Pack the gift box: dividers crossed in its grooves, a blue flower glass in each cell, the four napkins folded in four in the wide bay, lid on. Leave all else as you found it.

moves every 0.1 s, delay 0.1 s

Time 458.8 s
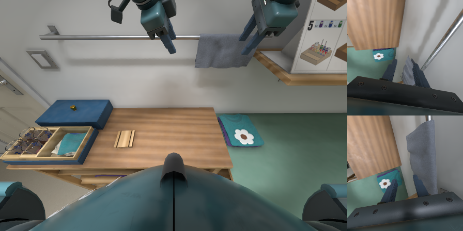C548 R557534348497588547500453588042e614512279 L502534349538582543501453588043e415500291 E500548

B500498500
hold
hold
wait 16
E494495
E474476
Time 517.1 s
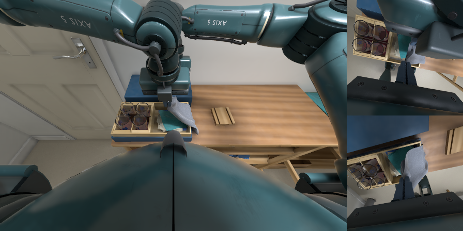C554 R501579325500598479600500500001e571524308 L497573308500598521600500500002e423507301 E500554

R498501500 L497500500
R496502500 L495502499
R494504500 L493503499
R493504499 L492504499
R493504499 L491504499
R493504499 L491504499
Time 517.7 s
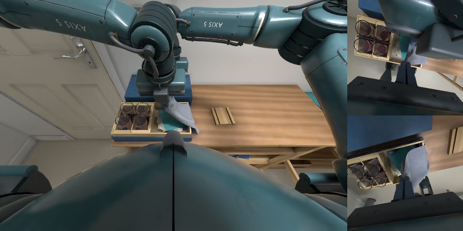C554 R498580325500598479600500500001e568524309 L494574308500598521600500500002e420508300 E500554

R492504499 L491505499
R491504499 L490505498
R491505499 L490505499
R491505499 L489505499
R491505499 L489506499
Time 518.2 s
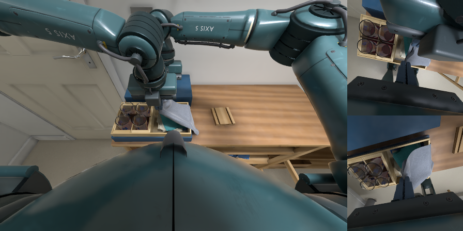C554 R494582324500598479600500500001e564526309 L489577308500598521600500500002e415510299 E500554

R491505498 L489505499
R491505499 L489505499
R490504499 L489505499500500501500
R490504500 L488505499
R490504500 L488505499
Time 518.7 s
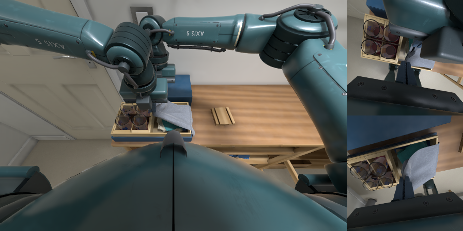C554 R489584323500598479600500500001e560527310 L484580307500598521600500500002e409512297 E500554

R490504500 L489505500
R491504500 L489505500
R491504500 L489505499
R491503500 L489505499
R491503500 L490504499e491500494
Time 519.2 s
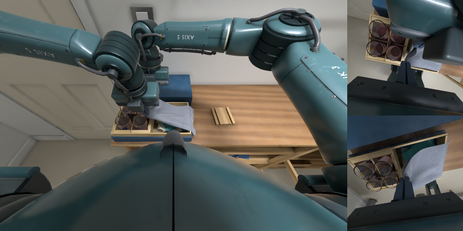C554 R484587323500598479600500500001e554528310 L478583307500598521600500500002e404515294 E500554

R492503500 L491503499
R493502500 L491503500
R493502501 L491503500
R493502501 L492502500
R494502500 L493502499
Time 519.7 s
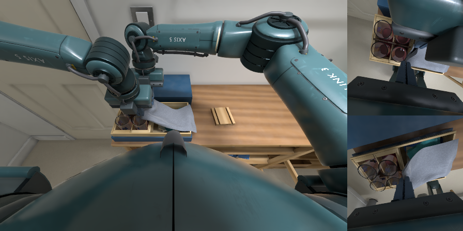C554 R479588323500598479600500500002e550529310 L473585307500598521600500500002e399516291 E500554

hold
hold
hold
hold
L499500500
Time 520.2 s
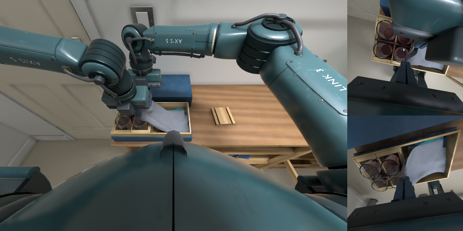C554 R477588323500598479600500500002e548530309 L471585307500598521600500500002e397516290 E500554

hold
hold
hold
R503500501 L503499500
R506500501 L507499500
R508500502 L509499500
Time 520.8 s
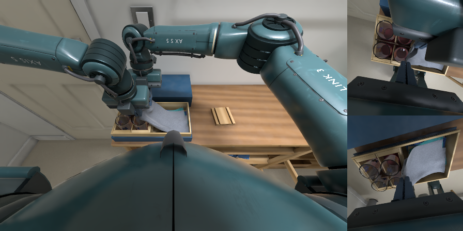C554 R478588323500598479600500500001e549530309 L472585307500598521600500500002e398516291 E500554

R508500501 L509498500
R507500500 L510498500
R508501501 L511498500
R508501501 L511498500
R508502500500499500500 L511498500
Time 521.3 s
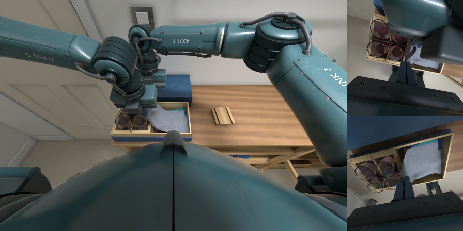C554 R482589323500598479600500500001e552529310 L477584307499598521600501500002e403515294 E500554

R508503500 L511499500
R508505500 L512500500
R508505500 L512501500
R508505500 L512503500
R508505500 L512505500
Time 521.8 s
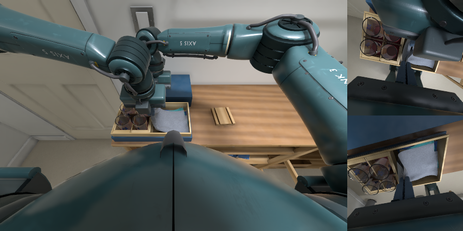C554 R486591323500598479600500501001e557530310 L483584307499598521600501500002e409515298 E500554

R508506501 L512506500e513499506
R508506501 L512506500
R509506500 L513506501
R509506500 L513507500
R509506500 L512507500
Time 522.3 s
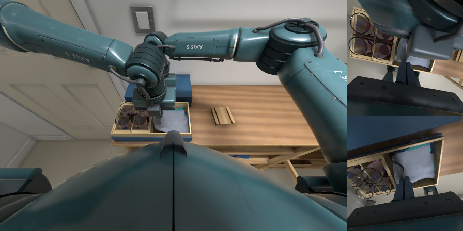C554 R491593323500598479600500501001e561531310 L490587307499598521600501500002e416515301 E500554

R508506500 L512507501
R508507501 L512508500
R507507501 L512509500
R507507500 L511509501500500499500
R508507500 L511509501
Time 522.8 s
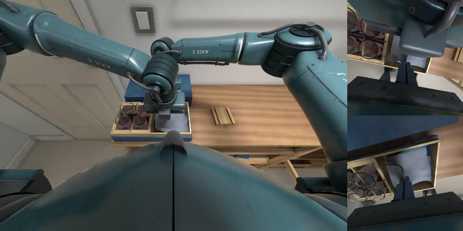C554 R495597324500598479600500501001e565533310 L496592308499598521600501500002e424517305 E500554

R508507501 L510509500
R508507501 L510509500
R508507500 L510509501
R507507500 L511509501
R507507500 L510509500
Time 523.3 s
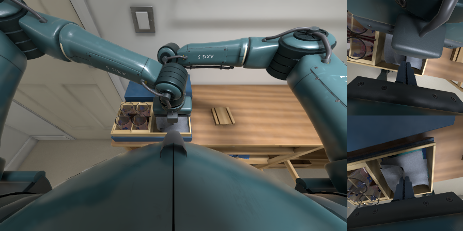C554 R499601324500598479600500501001e569535310 L502597308500598521600500500002e430520307 E500554

R507507501 L509509500
R506507501 L509509500
R506507500 L509510500
R506507500 L508510501
R506506500 L507509501
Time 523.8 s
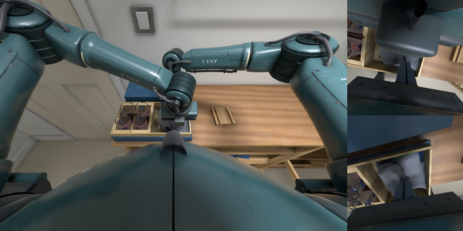C554 R503605324500598479600500501001e572536310 L507602308500598521600500500002e436524309 E500554

R505506500 L506509500
R505506500 L506509500
R505506501e501499500 L506508500
R505506501 L506507500
R504505500 L506507500
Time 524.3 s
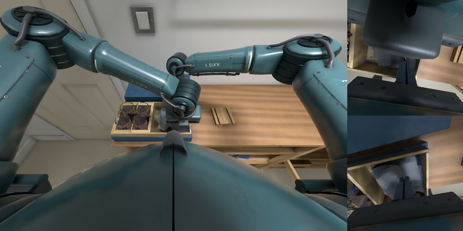C554 R506608324500598479600500501001e574537309 L510606308500598521600500500002e440527309 E500554

R504505500 L505507500
R504504500 L505506500
L503504500
hold
hold
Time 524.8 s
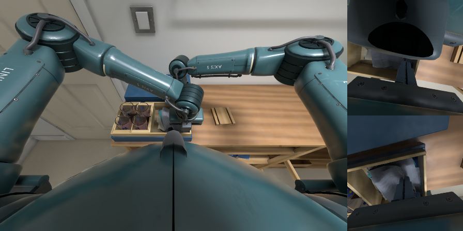C554 R507610324500598479600500501001e575538309 L512609308500598521600500500002e443529310 E500554

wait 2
R500501500
R500502500 L500501500
R501503499 L501502500
R501504499500501500500 L501503499
R501504499 L501503499
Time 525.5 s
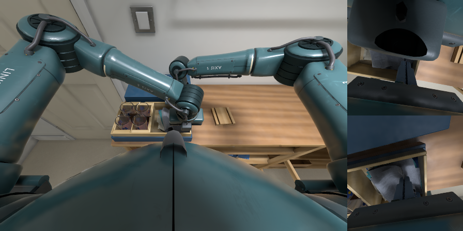C554 R508611324500598479600500500001e575538309 L513610308500598521600500500002e443529310 E500554

R501503499500500500510 L501503499500500501510
R502502499500500500508 L500503499500500501506
R503501499500500500515 L499502499500500500507
R503501499 L498501500
R503500500500500500514 L497500500500500500507
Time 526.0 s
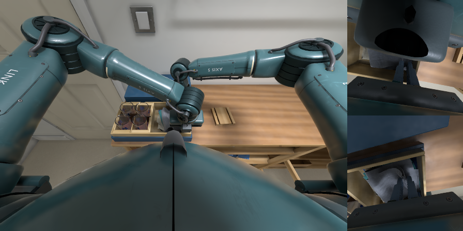C554 R509612323500598479600500500016e576539309 L513611308500598521600500500011e444530310 E500554

R503500500 L497500500
R503500500 L498500500
L499500500
hold
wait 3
R500494500 L500494500
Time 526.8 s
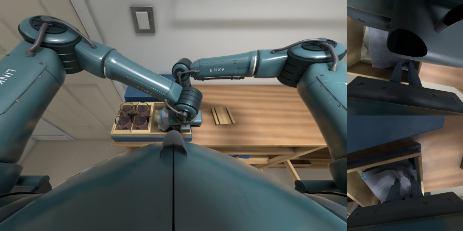C554 R510612323500598479600500500026e577539308 L511611308500598521600500500016e443530310 E500554

R500489500 L499488500
R500485500 L499485500e496488499
R500484501 L499484500e497486498
R500482502 L498482500
R499481502 L497481500500500499503
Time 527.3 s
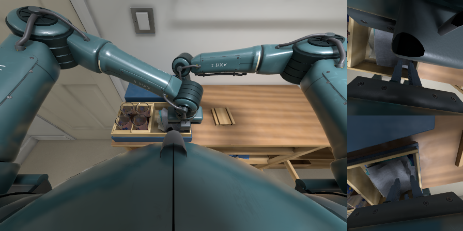C554 R510607324500598480600500500026e578536308 L511606308500598521600500500016e442526309 E500554

R498479502 L495480501
R497481502 L494480501500500500500
R496480503 L494480501
R495480503 L493480501
R494481503 L490482501
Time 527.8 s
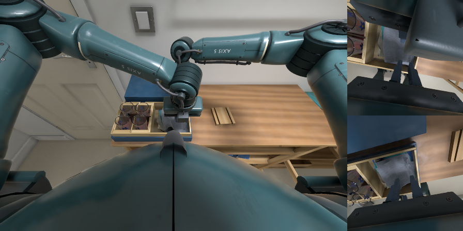C554 R509596325500598480600500500026e577531308 L508595308500598521600500500020e437520308 E500554

R492481503 L488483501
R491482503 L488483501
R490483502 L488484501
R491485502 L489485501
R492486502 L490487501
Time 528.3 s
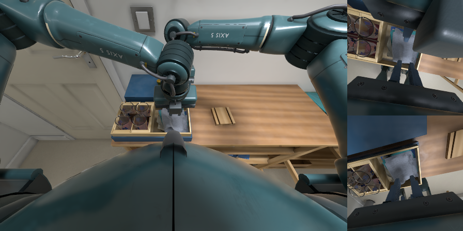C554 R504586326500598479600500500026e573526308 L503585309500598521600500500019e429515305 E500554

R493487502 L491488501
R494489502 L493489500
R496493501 L496494500
L498499500
hold
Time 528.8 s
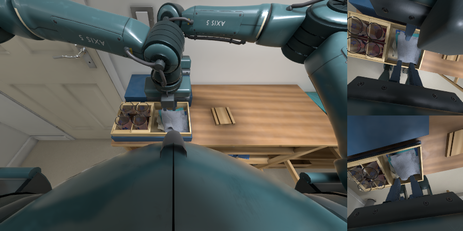C554 R501579327500598479600500500026e570524308 L498579309500598521600500500019e424512303 E500554

L500500500
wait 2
R501507501500500500496 L502507501500500500497
R501515501500500500491 L505514501500500501495
R502520501499500501500 L507518501
R502521501500500502494 L508520501500500501496
